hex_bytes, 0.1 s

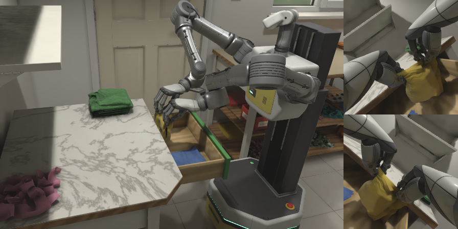R -16 638 1179, -44 85 -30, -70 -53 -48, 0, tips 18 45 133, 26 59 136, 6 62 135, -11 56 132. L 15 637 1093, -53 85 -4, 84 53 7, 0, tips 17 -44 135, 26 -57 136, 7 -55 135, -12 -52 132. Base. Camera 1457, 2 49 87, 100 -5 0

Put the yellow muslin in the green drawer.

8037E880D800800800FFF800800800800800800800800800800800800809817810800800800FFF800800800800800800800800800800800800800800800
